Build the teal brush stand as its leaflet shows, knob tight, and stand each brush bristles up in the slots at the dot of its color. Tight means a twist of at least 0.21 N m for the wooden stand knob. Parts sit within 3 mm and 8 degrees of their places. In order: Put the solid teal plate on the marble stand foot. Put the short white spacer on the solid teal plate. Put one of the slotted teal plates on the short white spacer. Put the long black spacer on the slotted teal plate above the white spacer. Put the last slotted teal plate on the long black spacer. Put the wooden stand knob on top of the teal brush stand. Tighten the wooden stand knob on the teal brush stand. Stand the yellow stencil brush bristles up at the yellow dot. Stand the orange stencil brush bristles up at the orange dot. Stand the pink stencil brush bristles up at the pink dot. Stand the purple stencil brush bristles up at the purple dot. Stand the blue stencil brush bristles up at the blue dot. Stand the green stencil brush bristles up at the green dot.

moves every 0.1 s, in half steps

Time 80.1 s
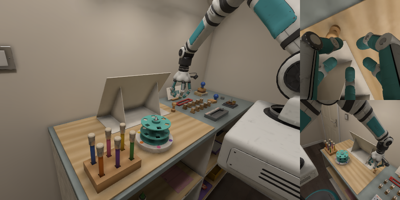C520 R549567472498600498443497418046t500469647i529490646m518525646r482525646l470490646e572446393

R550508593502490501500
R541508582502492501500
R529508567502494500500
R510510541502494500500
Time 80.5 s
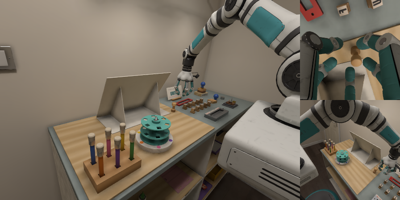C520 R558570491497600498448497414046t500469647i529490646m518525646r482525646l470490646e576459404

R490510511
R467508475502496500500
R452510450502494500500
R448512441502492501500
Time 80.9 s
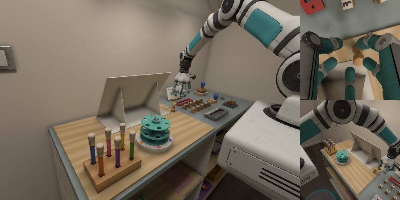C520 R552573488497600499452498412046t500469647i529490646m518525646r482525646l470490646e573458403

R457518445500494502500
R475526465500496500500
R488528486
R499516494
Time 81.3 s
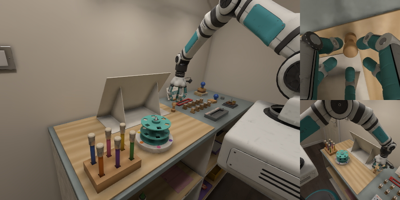C520 R546578480497600499455498411046t500469647i529490646m518525646r482525646l470490646e570456401

R501502498
hold
hold
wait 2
R499498496
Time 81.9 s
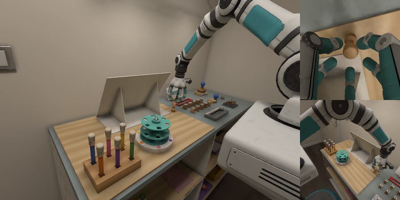C520 R546579480497600499455498411046t500469647i529490646m518525646r482525646l470490646e570456401

hold
hold
hold
R499508496
R495518495
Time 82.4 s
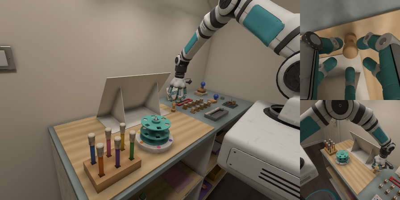C520 R545580480497600499455498411046t500469647i529490646m518525646r482525646l470490646e570457401

R497524495
R499524496
R501520498
R500512498
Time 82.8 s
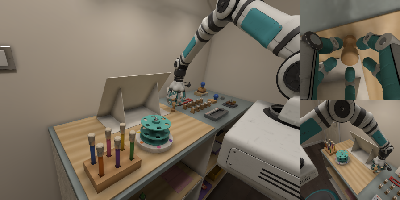C520 R545585480497600499455498411046t500469647i529490646m518525646r482525646l470490646e569460403

R500504498
R501500498
hold
hold
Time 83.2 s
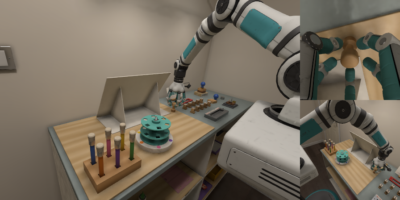C520 R545586480497600499455498411046t500469647i529490646m518525646r482525646l470490646e569460403

Rt500502500i499501500m499499500r501499500l501501500
Rt500505500i496502500m497496500r503496500l504502500
hold
Rt500505500i496501500m497496500r503496500l505501500
Rt500505500i495501500m497496500r503496500l505501500
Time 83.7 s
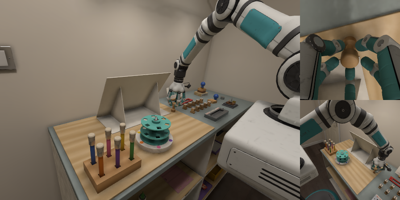C520 R545586480497600499455498411037t500474647i525492646m516522646r485521647l474492647e569460403

Rt500505500i496501500m497496500r503496500l505501500
Rt500505500i495502500m497496500r503496500l505502500
Rt500505500i495502500m497496500r503496500l505502500
Rt500501500i495502500m497496500r500499500l505502500
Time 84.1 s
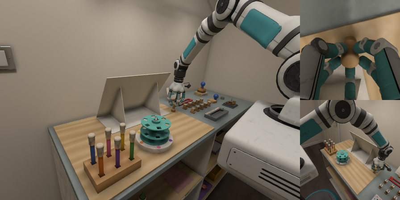C520 R545586480497600499455498411027t500479647i520493647m513518647r487518647l479493647e569460403

Rt500499500i497501500m500500499l501500500
Rt500507496i492503495m494492495r506491495l510503495
Rt500514493i483505490m489485490r512483489l518506489
Rr511484490
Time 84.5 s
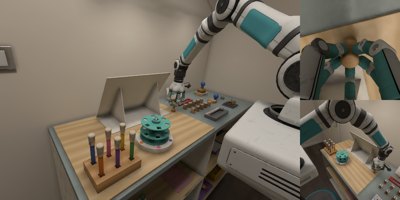C520 R545586480497600499455498411024t500480646i519494646m512516646r488517647l481494647e569460403

Ri484505491
hold
hold
R511486493
R521470486
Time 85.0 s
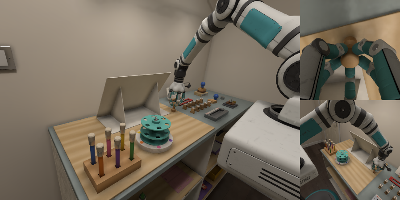C520 R545585479497600499455498411024t500481646i518494646m512516646r488517647l481494646e569459402

R531452478
R534442465500498500500
R519440444500492500500
R496444427500484500500t500514493i482506489m488484489r512483489l519506489
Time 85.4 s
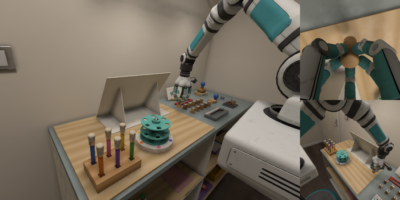C520 R551574471497600500457498410024t500481646i518494646m512516646r488517647l481494646e573447394

R471456417500474500500t500514492i481507488m488483488r512482488l520506488
R455468412500468498500t500516491i479507487m486482487r514481486l522507487
R451472411500464498500t500517491i478508486m486481486r514480485l523507486
R451472411500464500500
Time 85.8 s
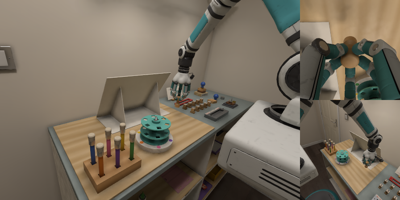C520 R543566452498600500479499402023t500481646i518494646m512516646r488516646l481494646e571436381

R451474411500464500500
R449474414500464500500
R449472414500466500500
R451472413500466498500
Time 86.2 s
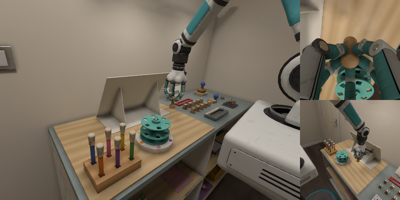C520 R531560433498600500506501400023t500481646i518494646m512516646r488516646l481494646e569428367

R451474413500466498500
R451474411498464500500
R451472411498464500500
R452472415500466500500
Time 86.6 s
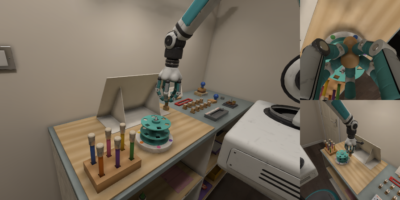C520 R520554413499600500533501406023t500481646i518494646m512516646r488516646l481494646e569424355

R455474419500468500500
R458478422498470500500
R466490438498474500500
R477504458498482500500
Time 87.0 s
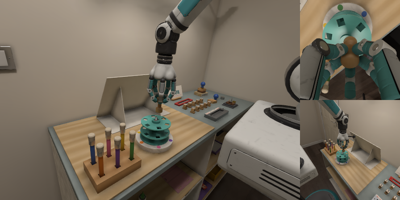C520 R510550397500600501554501416023t500481646i518494646m512516646r488516646l481494646e570421347

R489514480498492500500
R499520494
hold
R504502501
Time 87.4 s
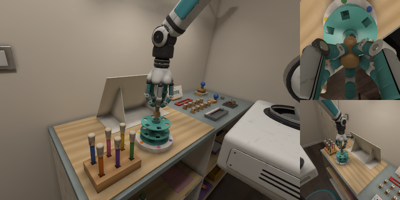C520 R509554394500600500557500418023t500481646i518494646m512516646r488516646l481494646e568422347

hold
hold
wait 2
R504500501
hold
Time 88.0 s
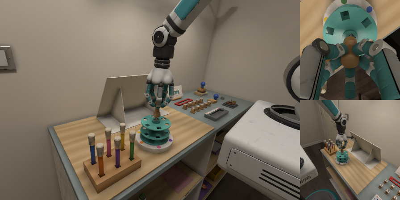C520 R509554394500600500557500418023t500481646i518494646m512516646r488516646l481494646e568422347

R502498501
hold
hold
hold
R504502499t500517490i479508487r514479485l522506486
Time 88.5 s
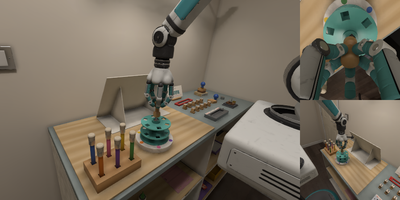C520 R509554394500600500557500418023t500481646i518494646m512516646r488516646l481494646e568422348

R502506501500498500500
R502508501
R502508500
R504508499
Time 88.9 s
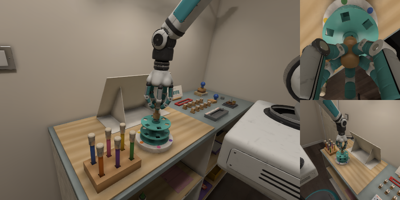C520 R509556394500600500558500419023t500481646i518494646m512516646r488516646l481494646e566423349

R504508499
R502508500
R502508500
R504498499
